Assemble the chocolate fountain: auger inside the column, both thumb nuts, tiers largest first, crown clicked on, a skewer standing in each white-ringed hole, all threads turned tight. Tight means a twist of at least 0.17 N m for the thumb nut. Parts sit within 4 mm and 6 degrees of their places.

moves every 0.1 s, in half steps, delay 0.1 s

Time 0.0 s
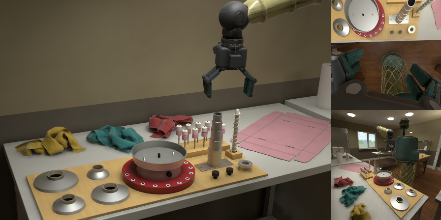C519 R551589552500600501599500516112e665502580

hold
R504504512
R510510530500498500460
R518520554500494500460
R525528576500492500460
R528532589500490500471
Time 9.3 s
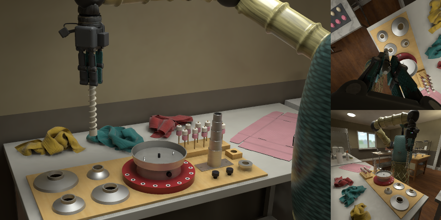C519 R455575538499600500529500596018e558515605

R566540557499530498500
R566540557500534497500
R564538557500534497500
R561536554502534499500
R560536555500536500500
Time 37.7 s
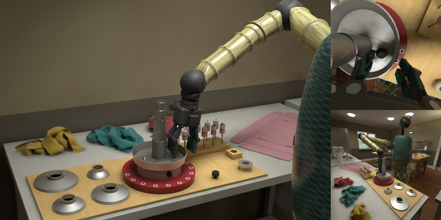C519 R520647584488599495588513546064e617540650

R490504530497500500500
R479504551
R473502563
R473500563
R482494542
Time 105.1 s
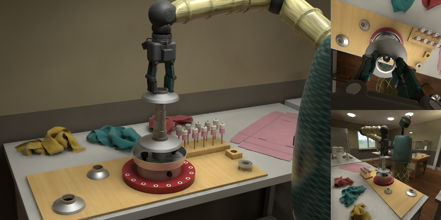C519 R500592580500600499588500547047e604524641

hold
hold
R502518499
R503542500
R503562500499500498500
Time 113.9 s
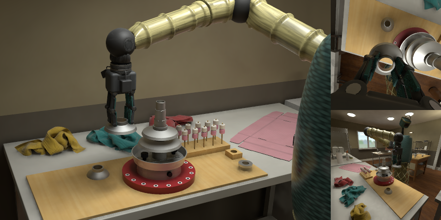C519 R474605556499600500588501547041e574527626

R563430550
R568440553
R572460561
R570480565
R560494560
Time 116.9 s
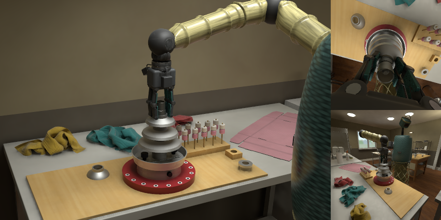C519 R501614581500600500588500547048e601533643

hold
R500496500
R500478500
R499456498
R493432498
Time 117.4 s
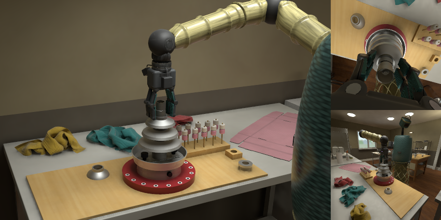C519 R501611581501600500588500547060e601531643

R484416495
R464416489
R445426484
R423454481
R408484482
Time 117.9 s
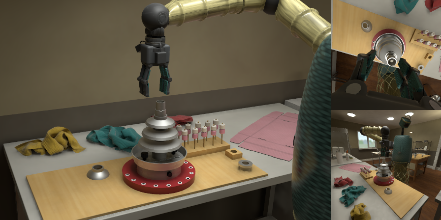C519 R491590578501600500588500548060e593522636

R405516487
R410540494
R423564498
R436578501e445550484
R447590503
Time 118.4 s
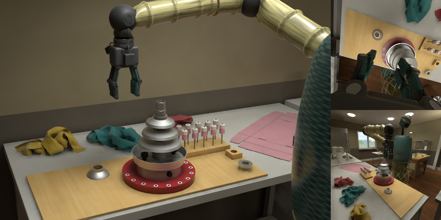C519 R468599575501600500588499548060e574530627

R454594505
R459596506
R462596506
R465598507
R464598509
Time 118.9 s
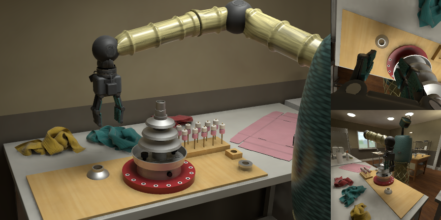C519 R455623577501600500588499547060e562544623

R467596510
R472590509
R484576505
R492562503
R498546501
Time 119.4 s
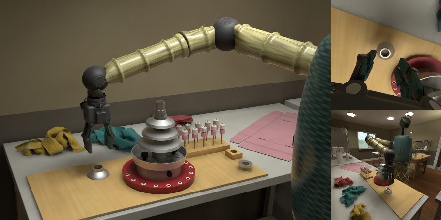C519 R447646579501600500588499547060e555557620

R500530500
hold
R502504499
hold
hold
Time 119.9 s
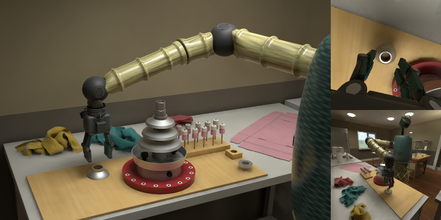C519 R447652579500600500588500547060e555559619

R497514500
R496532501
R497542500
R500540500
R502532499
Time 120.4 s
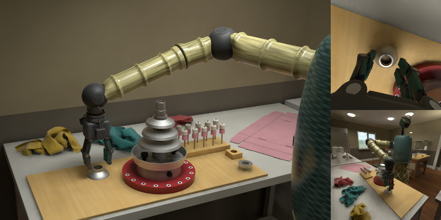C519 R447660579501600500588500547060e554564618

R500520500
R500508500
hold
hold
R500500500501502502472
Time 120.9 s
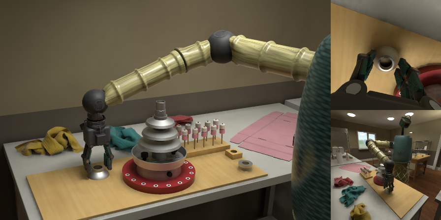C519 R447663579500600500588500547060e553566618

hold
R500500500500500500500
hold
R500496497
R502478499500500500494
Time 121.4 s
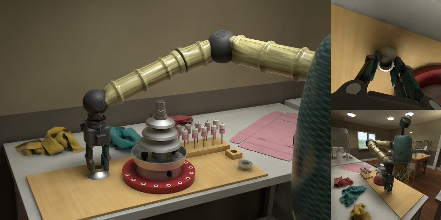C519 R447663579500600500588500547036e553565618

R504458499
R517434499
R530418500
R538408501
R541406501
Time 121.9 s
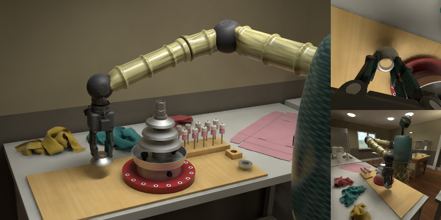C519 R453645579499600500588500547036e560554623

R540406500
R539406498
R540406500
R541406501
R541406501
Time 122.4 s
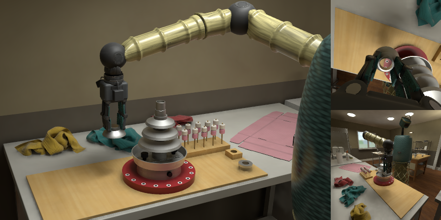C519 R464619579499600500588500547036e572538629

R541406501
R544408502
R547410499
R560418500
R571434501500500500500
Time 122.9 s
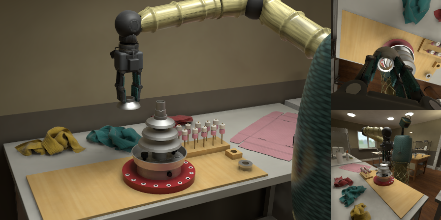C519 R478595580499600501588500547036e585526633

R581458501
R586480500499500498500
R576496500
R558504501e547508522
R537510499
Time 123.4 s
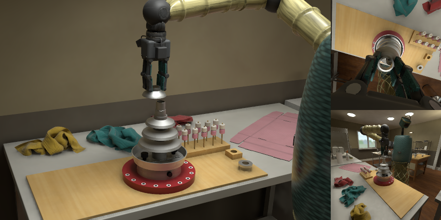C519 R498590580499600500588501547036e603523640

R517514499
R504510499
hold
hold
hold
R502514499
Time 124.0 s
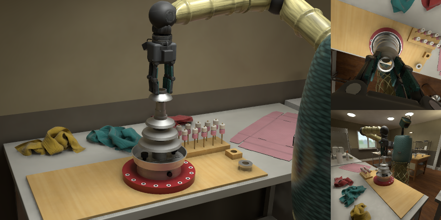C519 R500592580500600500588500547036e604524641

R502530499499500498500
R500532500
R500524500
R502516499
R502512499
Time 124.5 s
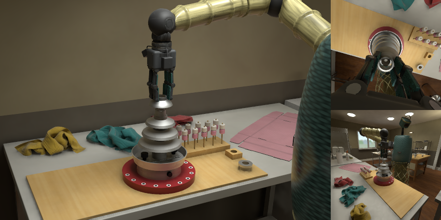C519 R500598581501600499588500547036e603527642

hold
R499502498
hold
hold
hold
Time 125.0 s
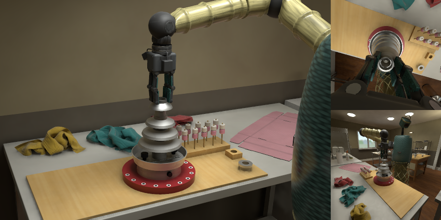C519 R500600580500600500588500547036e603527642

hold
R500514500
R500526500
R500528500
R502520499500500500519
R500510497
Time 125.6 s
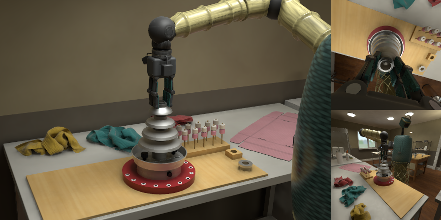C519 R500605581501600500588500547036e602529643

hold
hold
R500496500
R503478500
R511458502500500500514
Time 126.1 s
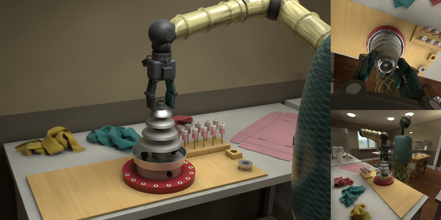C519 R501605581501600500588500547055e603529642

R543454507
R578464513
R597488519
R601516516
R594542514e585534529
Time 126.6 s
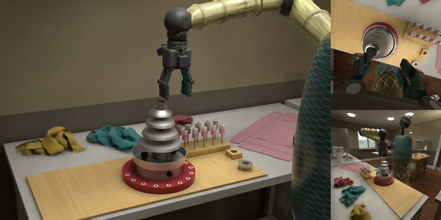C519 R518597584500600500588500547069e623528648

R587560512e575544526
R583568510e570546522
R581570511
R581572511
R580572512
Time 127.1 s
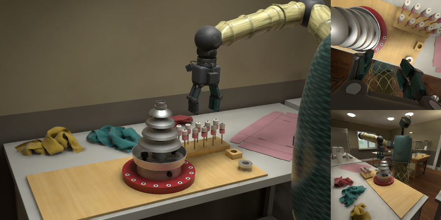C519 R541615588500600500588500547069e643540654

R578570513
R578570516
R579570518
R577570519
R574568521
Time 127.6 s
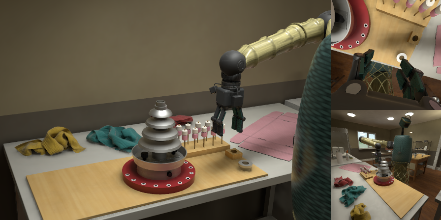C519 R563635593500600499588500547069e666553655

R570566522
R559556521503500500500
R545546516
R524534509
R510526503e512518499
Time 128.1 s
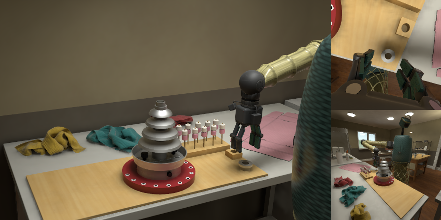C519 R579651599500600500588500547069e683563652

R501514502e503510500
hold
hold
hold
hold
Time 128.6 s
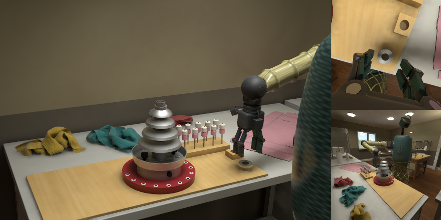C519 R580653600500600500588500547069e683565652

hold
R499498498
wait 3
R497518500499498498494
R494536499
R494546499
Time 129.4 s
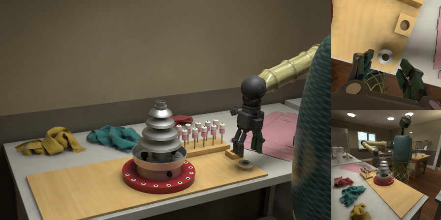C519 R579656600501600500588500548064e681565653

R499548498
R502538499
R502522499
R499510498
hold
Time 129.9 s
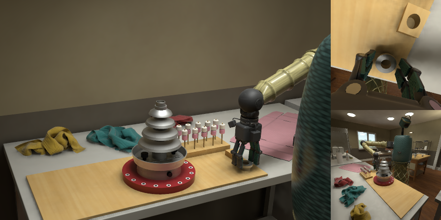C519 R579666600501600500588500548063e677566654

hold
R500498500500500500478
hold
hold
hold
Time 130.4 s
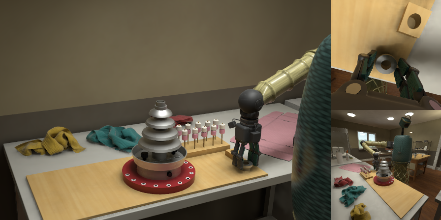C519 R579666600501600500588500548048e677566654

R499498498
R498480497
R492458496500500500492
R471440492
R449430489500500500500e453474508
